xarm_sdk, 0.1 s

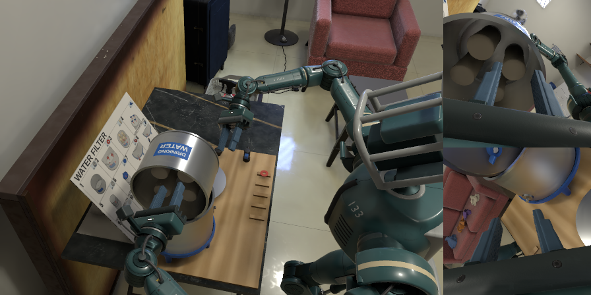R 469 -210 991, 11 86 -50, 72 -42 -56, 42. L 549 96 1112, -1 -100 -1, -88 0 47, 40. Base. Camera 333 682 1836, 12 -72 -69, -98 -20 3
right.set_servo_cartesian([469.1, -209.7, 990.8, -131.8, -41.5, 23.1])
right.set_gripper_position(325)
left.set_servo_cartesian([549.2, 95.7, 1111.9, 91.0, -62.0, -1.2])
left.set_gripper_position(310)
base.move(0.0, 0.0, 0.0)

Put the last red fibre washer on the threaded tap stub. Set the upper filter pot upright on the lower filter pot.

right.set_servo_cartesian([450.5, -228.4, 966.4, -161.0, -48.2, 54.6])
left.set_servo_cartesian([555.1, 93.3, 1123.1, 91.8, -41.9, -1.4])
left.set_gripper_position(287)
base.move(0.0, -0.1, 0.0)
